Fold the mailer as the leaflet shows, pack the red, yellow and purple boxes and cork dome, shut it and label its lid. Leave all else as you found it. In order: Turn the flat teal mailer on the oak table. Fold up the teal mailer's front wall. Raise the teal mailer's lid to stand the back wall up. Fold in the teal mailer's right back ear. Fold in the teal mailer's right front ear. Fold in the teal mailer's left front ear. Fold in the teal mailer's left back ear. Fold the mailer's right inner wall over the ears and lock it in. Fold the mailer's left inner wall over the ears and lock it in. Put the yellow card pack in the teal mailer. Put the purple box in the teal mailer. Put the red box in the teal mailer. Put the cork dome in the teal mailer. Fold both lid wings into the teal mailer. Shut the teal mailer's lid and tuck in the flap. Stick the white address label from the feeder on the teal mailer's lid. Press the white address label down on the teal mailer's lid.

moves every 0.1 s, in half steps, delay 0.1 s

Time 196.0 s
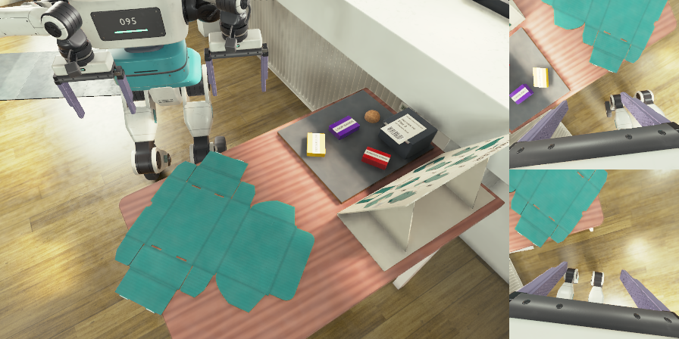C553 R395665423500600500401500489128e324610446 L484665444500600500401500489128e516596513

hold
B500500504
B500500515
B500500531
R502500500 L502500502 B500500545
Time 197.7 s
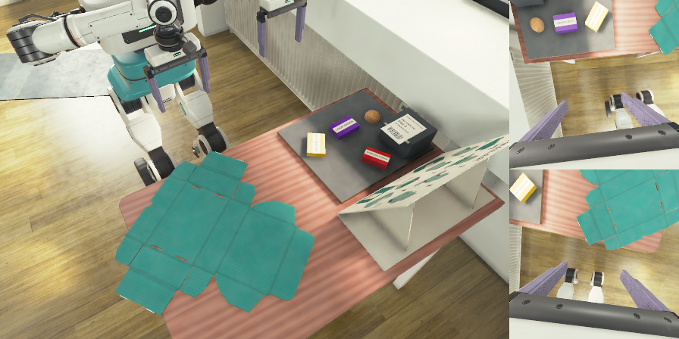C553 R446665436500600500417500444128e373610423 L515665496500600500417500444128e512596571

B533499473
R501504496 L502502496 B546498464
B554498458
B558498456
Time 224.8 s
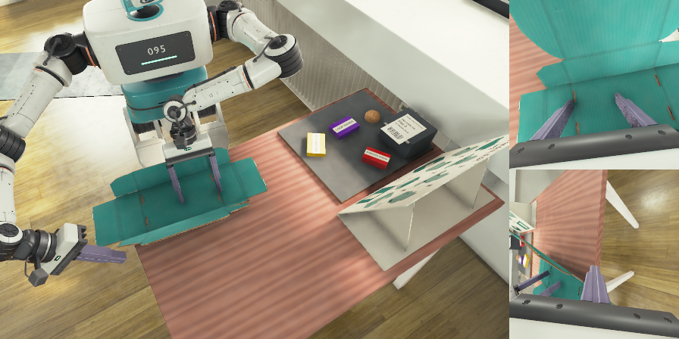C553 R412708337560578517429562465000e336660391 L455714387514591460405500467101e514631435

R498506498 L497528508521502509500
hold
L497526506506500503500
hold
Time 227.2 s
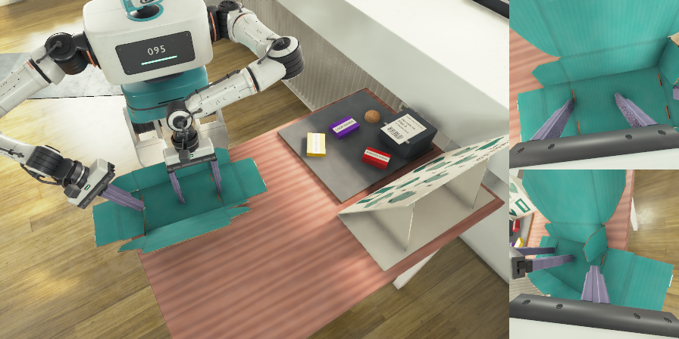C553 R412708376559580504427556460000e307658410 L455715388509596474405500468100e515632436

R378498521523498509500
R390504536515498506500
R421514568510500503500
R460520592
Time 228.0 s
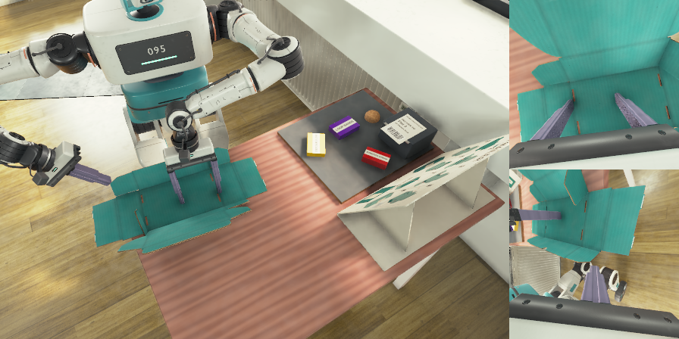C553 R388710398554582520424557469000e292646430 L455715388509596474405500468100e515632436

R553494436483500494500
R561486437485500494500
R576490457487502494500e537526448
R585496481487502494500
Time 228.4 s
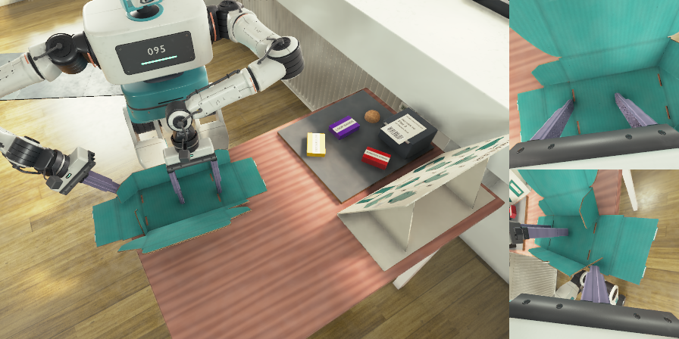C553 R400709387557582511426556462000e298653420 L455715388509596474405500468100e515632436

R579506510489500494500
R565514531493500495500
R543520542
R523520539
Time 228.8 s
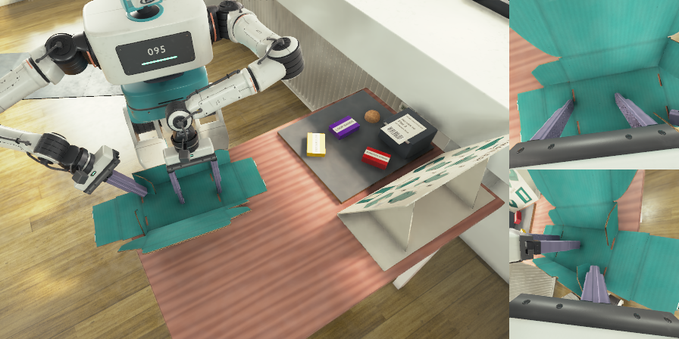C553 R416709388560580504428556458000e306658411 L455715388509596475405500468100e515632436

R509512525500500500500
R501506506502500502500
R498498482508502513500
R499490460513502526500
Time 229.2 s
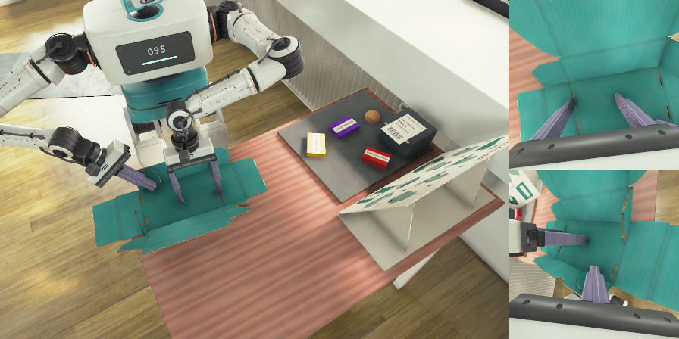C553 R419712394559580504428555458000e307660410 L455715388509596474405500468100e515632436

R503488442515502536500
R506490436512502544500 L497518506502500502460
R507496444503502539500 L498488512503500506460
R507502461494502529500 L503452523502502516460e540476531
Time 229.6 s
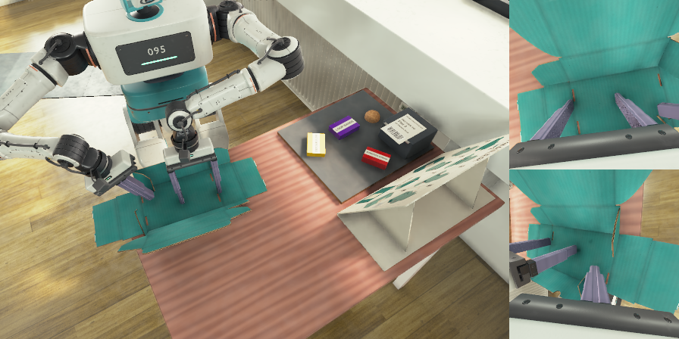C553 R420710383538592512415540464000e324660397 L455715388509596474405500468100e515632436

R506504483492502517500 L510410536496502534460
R510502499491502507500 L516396561496504546460
R517506508485502506500 L527418588500504550460
R523506511479502509500e528488487 L532446609504504551469
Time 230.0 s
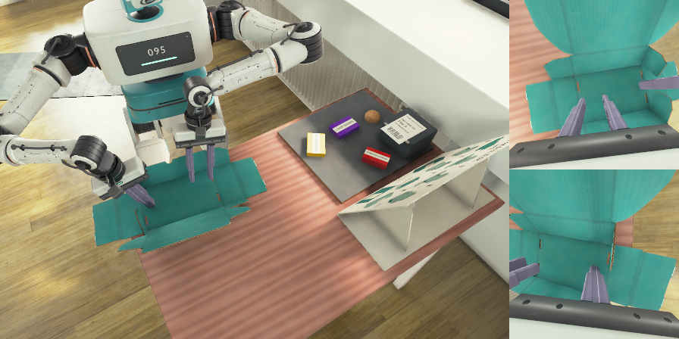C553 R421710378524597508410525464000e334658391 L457699396487596474407479470031e531629449

R525506511476502511500 L537472622506504547500
R523506511479502509500 L534488615507502537500
R513504508487502504500 L517496569505502521500
L503500523
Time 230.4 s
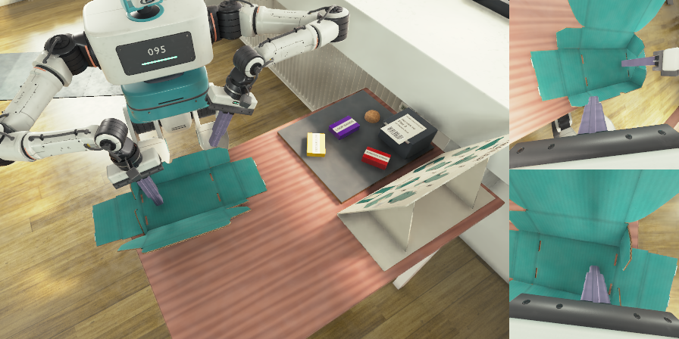C553 R427711380517598491408512463000e341656388 L465691421456587477418450471000e552638484

R498502498500500500500
L500502500502500500500
L502500500
hold
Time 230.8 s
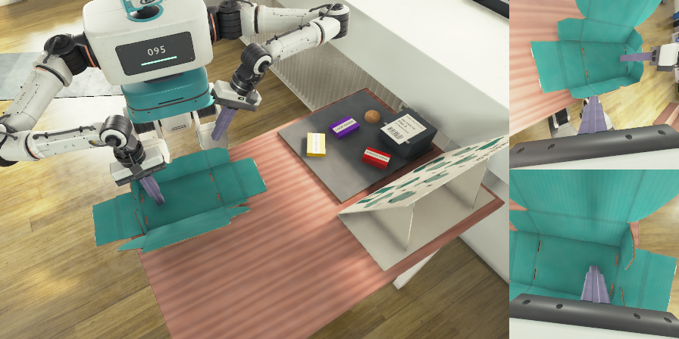C553 R427711381516598489408511463000e342656388 L465691423453585478420448471000e553639488

R500500502
hold
R500500502
hold
hold
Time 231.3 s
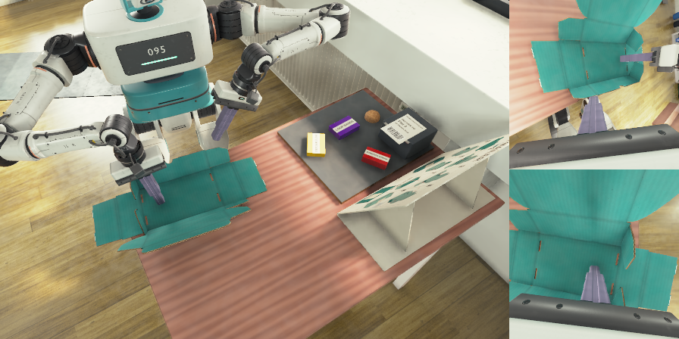C553 R427711381516598489408511463000e342656388 L465691423453585478420448471000e553639488

R509502505489500505540 L509542527501500508500
R519504510481502510540 L516582550502500514500
R523502513481502510540 L513586540500500512500
R517504508485502506540 L504568513e500516518
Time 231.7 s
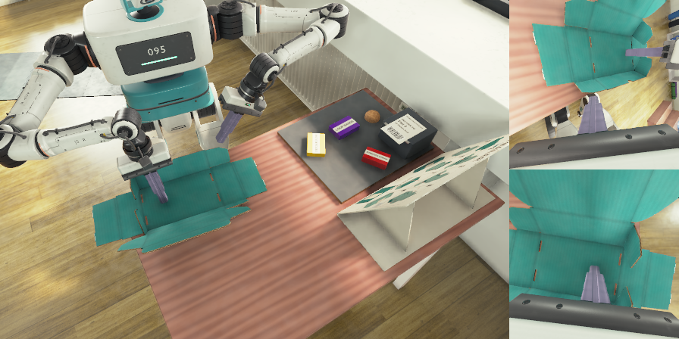C553 R430711383512597481407504463000e346656387 L467702430447582479423443470000e554644497

R508510503492500503540 L500540500
R504516501498500502540
R500524500500500500537
R500528500
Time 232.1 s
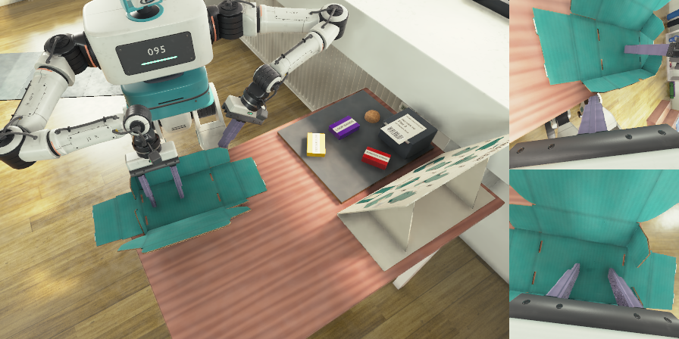C553 R431714383509597475407499463080e352656386 L467709430446582479424442470000e554646500

R498518500
hold
hold
hold
L504504468502502500500
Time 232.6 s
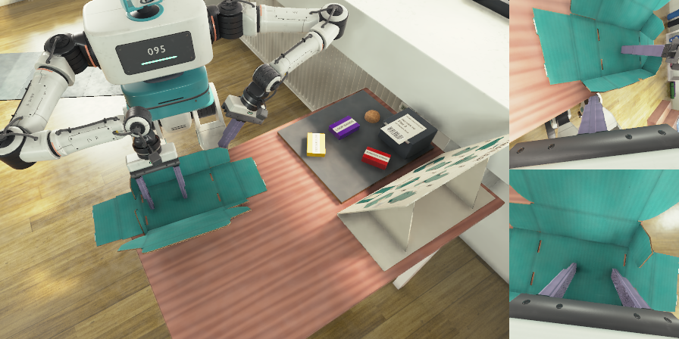C553 R431715383510596475407500463085e351657386 L467709431447582479424442470000e554646499

L508506435
L509496418
L501484415
L476486418
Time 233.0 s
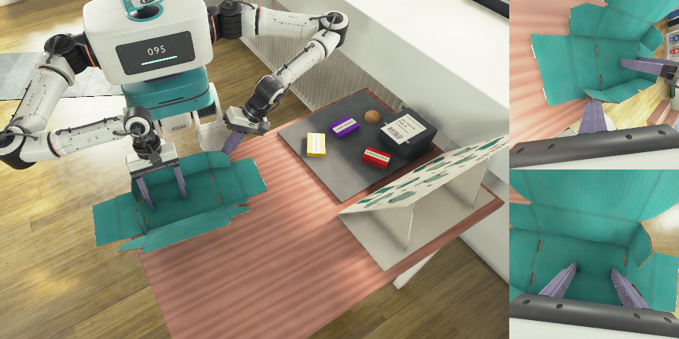C553 R431715383510596475407500463085e351657386 L468709417446582480424443470000e553647490

L451494425e473496410
R498518502 L434506449e472496420
L428516477e476498438
L439520500
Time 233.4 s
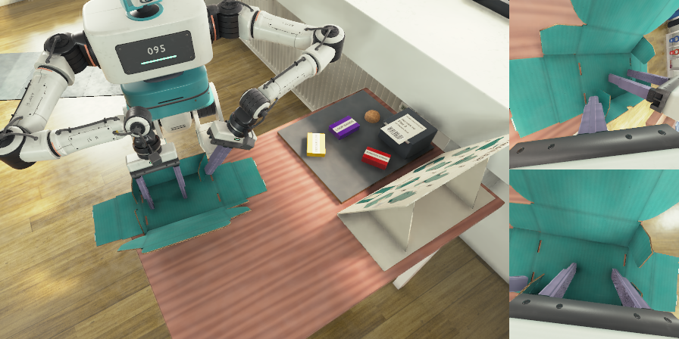C553 R431715383510596474407500463085e351657386 L457709404446582480423443471000e548646471

L456516512
L476510511
L498506502
L531494482498500500500
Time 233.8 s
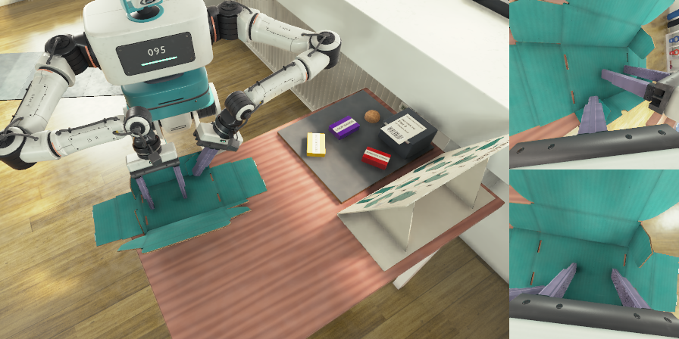C553 R431715383510596474407500463085e351657386 L449711406446582480423443471000e545647465

L561484462496500499500
L589478449496500499500
L607478449494500497500
L619482465492500497500e520494549
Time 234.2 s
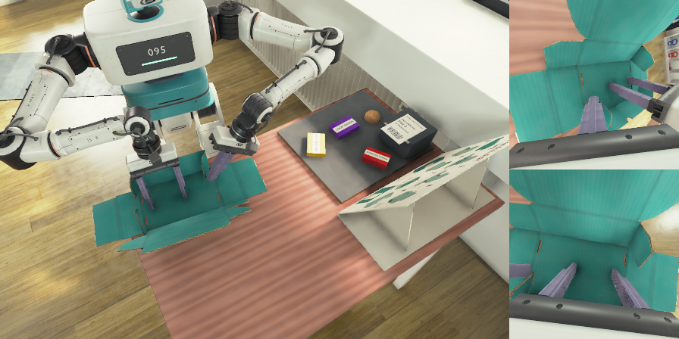C553 R431715383510596474407500463085e351657386 L464708397447582477423442472000e547647469

L623490482492500497500e521494557
L620498475492500497500
L609506456493500495500
L579514421
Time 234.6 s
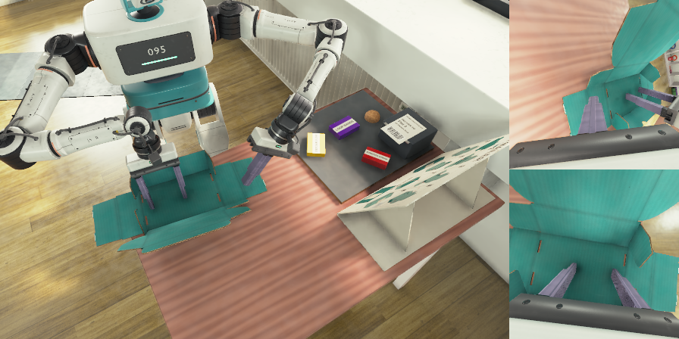C553 R431715383510596474407500463085e351657386 L490706391448581473422442476000e551646480

L541520398
L487520410
L443512442e470498438
L432512499
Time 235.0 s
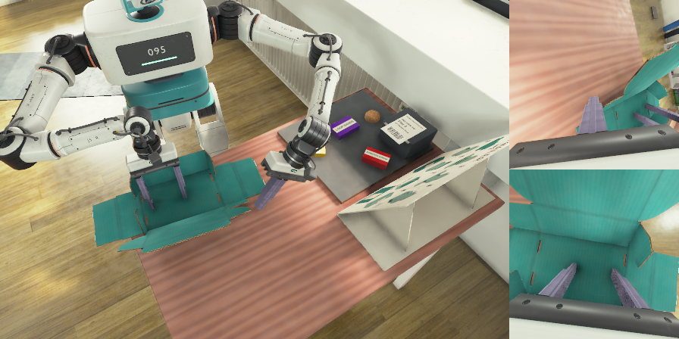C553 R431715383510596474407500463085e351657386 L495709373449581472422443477000e546650467

L440512547
L447496566492500497500
L440478559486500496500
L425474537483500494500
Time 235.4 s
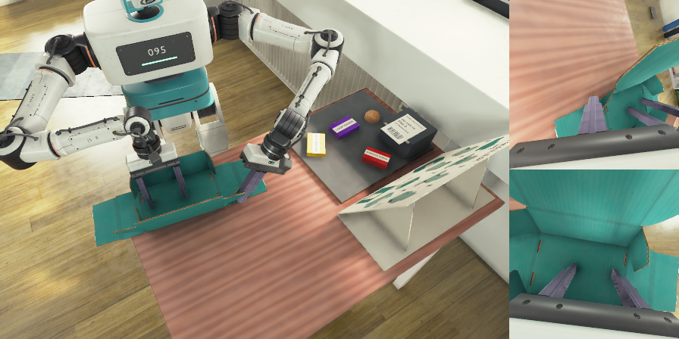C553 R431715383510596475407500463085e351657386 L482709383451581468420443479000e547648470

L414486513485502494500e494480483
L415506485488502496500
L430520465492500497500
L453526462496500499500
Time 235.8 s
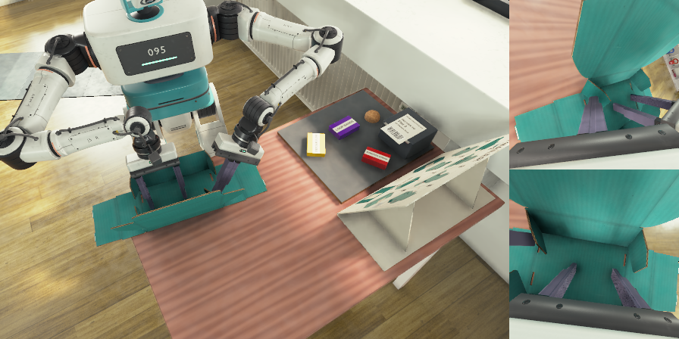C553 R431715383510596474407500463085e351657386 L465707383454579460418445485000e546645468

L478522467
L493514479
L499504496504500501500
L503484525519500507500
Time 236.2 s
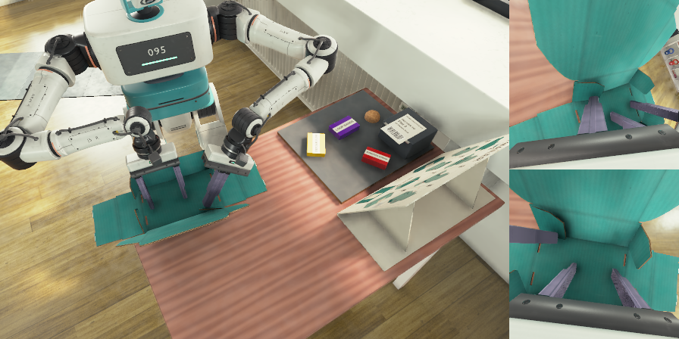C553 R431715383510596474407500463085e351657386 L460711378454579459418445485000e542647460

L505460551537500509540
L506432561539508493540
L507418557532522474540e472424466
L509436543515546466540
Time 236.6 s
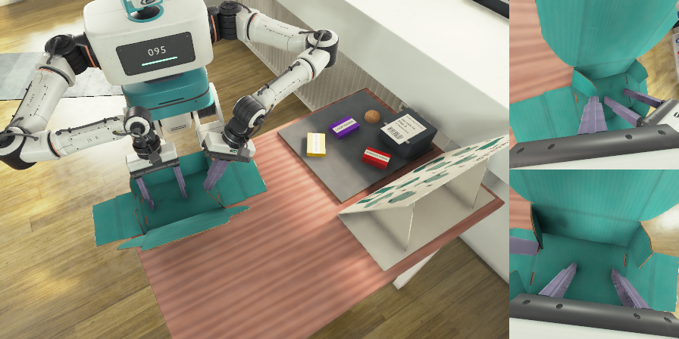C553 R431715383510596474407500463085e351657386 L461700388455587480416451476000e541642459

L511466528500570466540
L510482517494582469540
L509486511491586473540
L511490509491586475539e466478469
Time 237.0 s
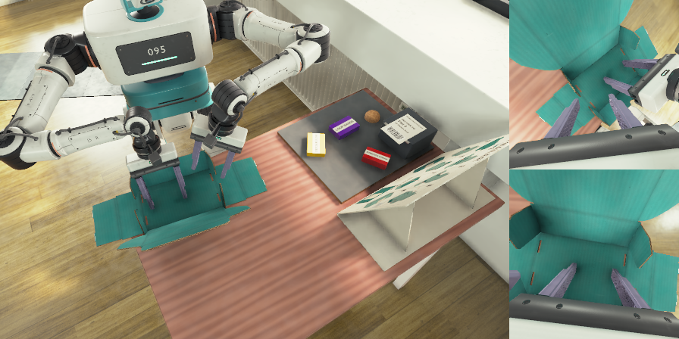C553 R431715383510596475407500463085e351657386 L463692394473596498406474524082e534632451

L511494509491586475500e471480476
L509496507489586476500e474482481
L509496505491580479500
L506498503496550487500
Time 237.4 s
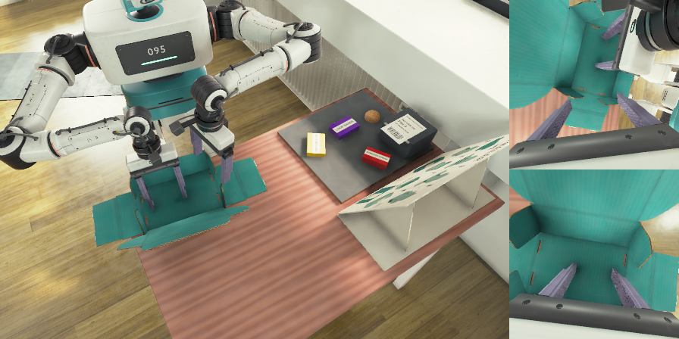C553 R431715383510596474407500463085e351657386 L465691396492600502438493578110e527628445

L502500500499518496500
hold
hold
L502500498499516496500
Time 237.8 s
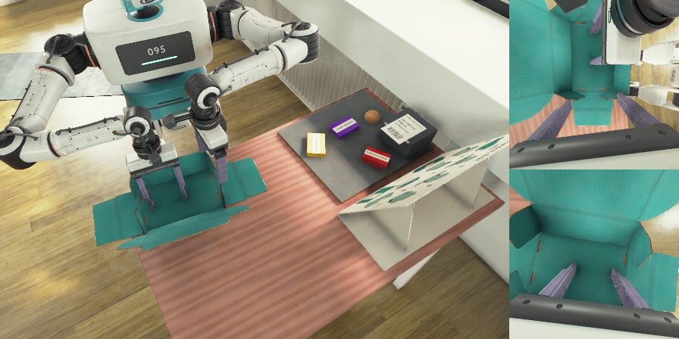C553 R431715383510596474407500463085e351657386 L466690397496600502450497587110e525627444

L504498501497532492500
L502498500497524494500
hold
L500502498500502500500
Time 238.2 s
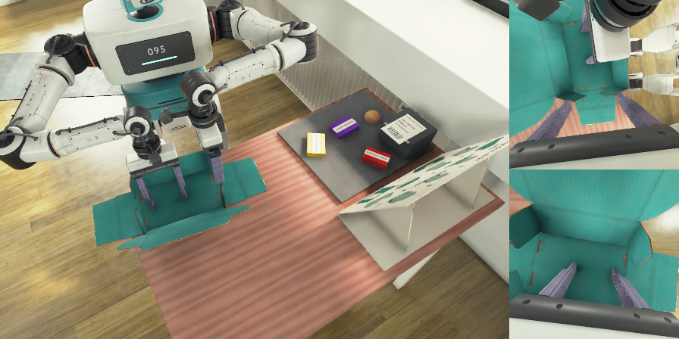C553 R431715383510596474407500463085e351657386 L466690397500600500464500593110e525627444

hold
hold
L503516494500500500513
L504528488498500500500
L503532490
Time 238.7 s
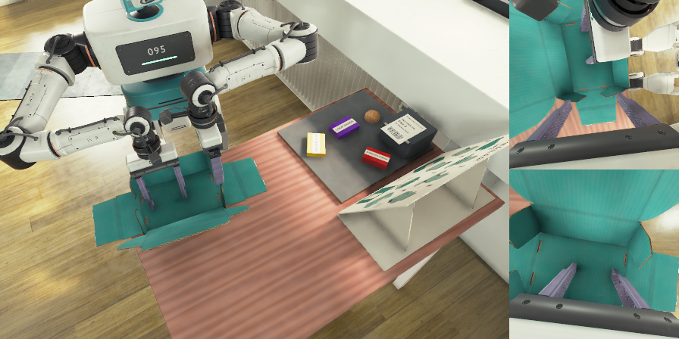C553 R431715383510596474407500463085e351657386 L466691397501600500465501594110e525628443

L502530496500500500496
L500524498
L500520498500500500462
L498514500498500500500
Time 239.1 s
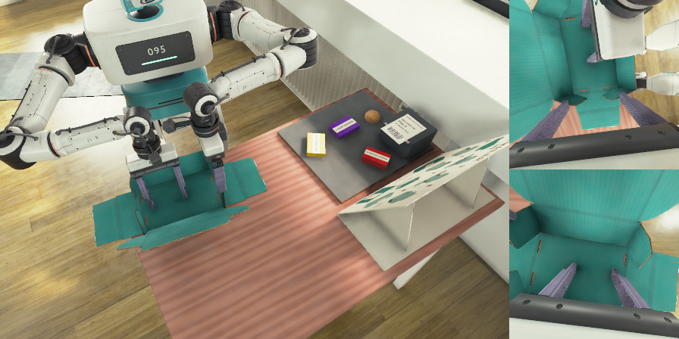C553 R431715383510596475407500463085e351657386 L467697396501600499465501594123e525631443

L496514501498500500460
L494514499500500500478e496496498
L494512499500500500483e493496495
L494516501
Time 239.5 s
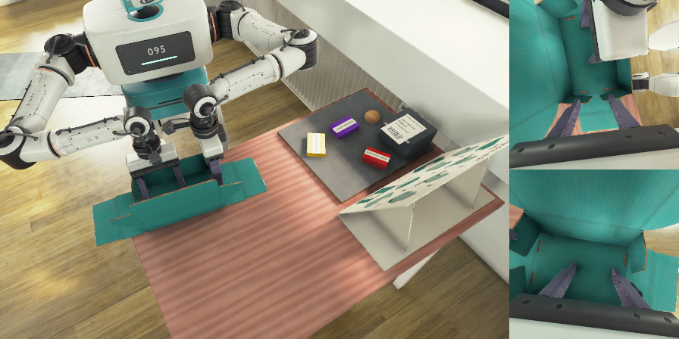C553 R431715383510596474407500463085e351657386 L466699396501600497465503594067e525631443

L494518501500500500494
L492522501504500501500
R498512500504500502471 L494524501506500503494
R490486499504500501500 L496528503
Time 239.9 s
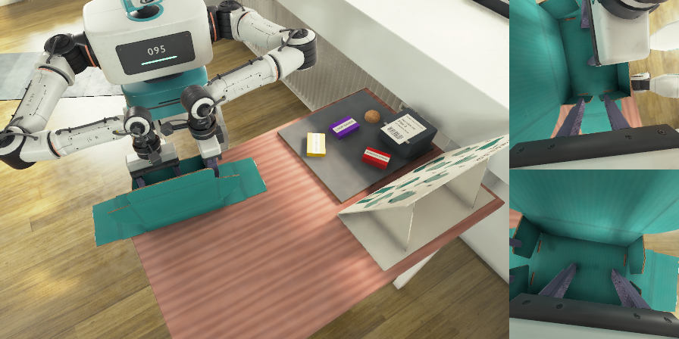C553 R431715383510596474407500463085e351657386 L465700395501600497465503593046e524631442

R480450499504500499500 L498528502504500501500
R469408502509498491500e451456504 L499532504504500501500
R457394507516496484500e422454514 L499538504
R432416493523496477500 L501538504
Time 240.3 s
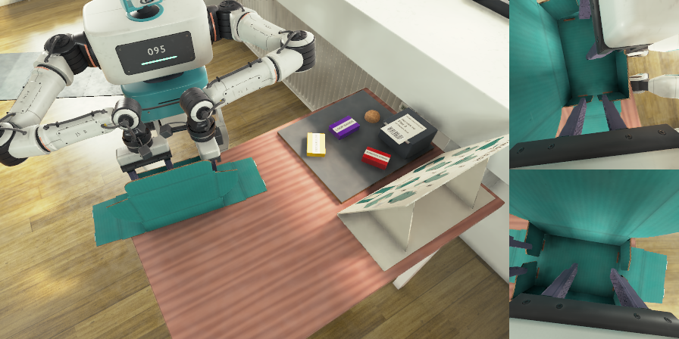C553 R427704384513597478407504463068e346652386 L464701395501600498465502593038e524632442

R409454474527496475500
R394486458528496473500
R389504451527496475500
R388512449525498477500
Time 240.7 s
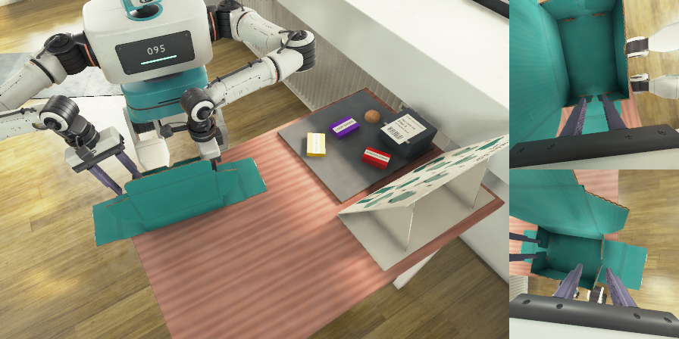C553 R409692380532595496412528463056e318650399 L464701395500600498465502593038e524632442

R392518448525498475500
R399538453524498473500
R411562458520498468500
R427586468517498466500
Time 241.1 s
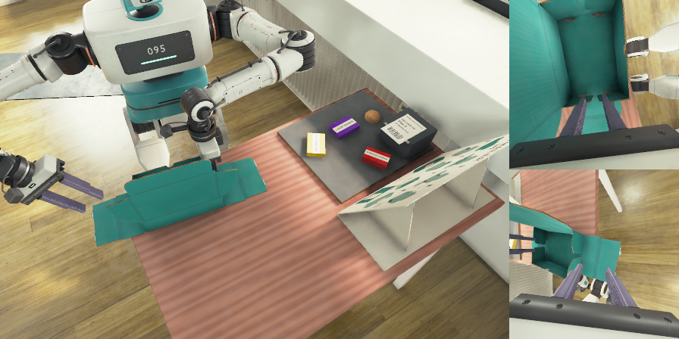C553 R385696370550585514420552469056e302651415 L464701395500600498465502593038e524632442

R445600475515498466500
R460588481512500473500
R474564486507500481500
R487534492
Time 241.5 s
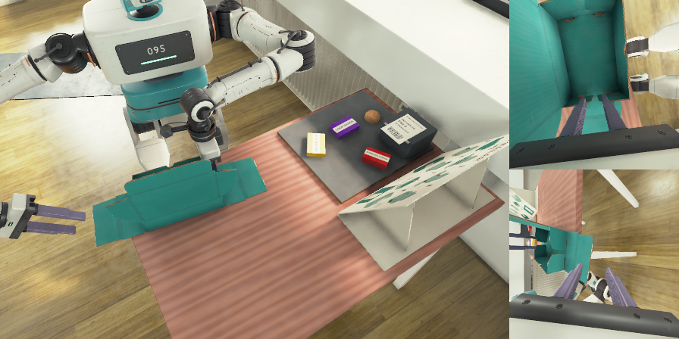C553 R372715364570568524437574476056e300657418 L464701395500600498465502593038e524632442

hold
R502502498500500502500
hold
hold
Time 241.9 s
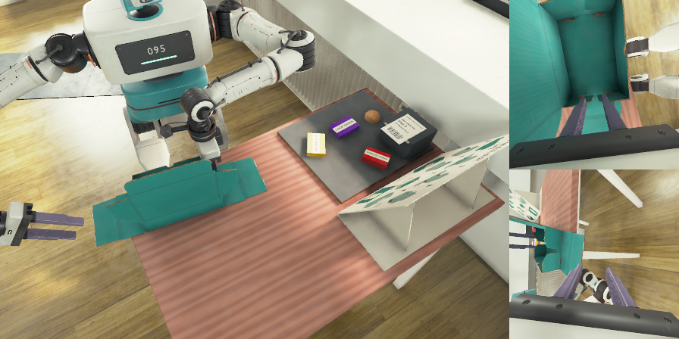C553 R370719364572564524440576476056e301659417 L464701395500600498465502593038e524632442

hold
R501502496
R503502494
hold
hold
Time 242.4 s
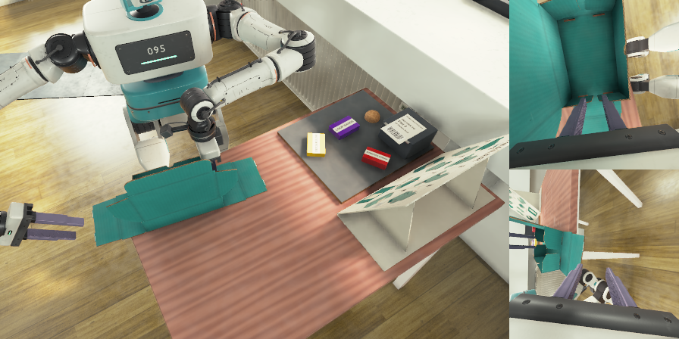C553 R370719363572565524440576476056e301659417 L464701395500600498465502593038e524632442

hold
R504522501 L501538506506500501493
R510540503e505508495
R519542507e507510491 L503540506
R525528507e505508495
